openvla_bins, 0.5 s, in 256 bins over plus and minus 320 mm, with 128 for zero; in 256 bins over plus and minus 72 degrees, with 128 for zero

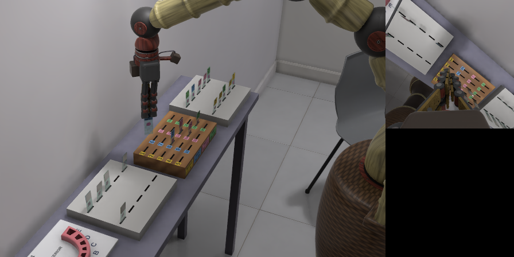R -129 -51 1615, -2 82 57, -30 -55 78, 0. Base. Camera 1083, 3 -82 -57

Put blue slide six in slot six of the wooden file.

132 115 154 130 71 87 0 128 128 128
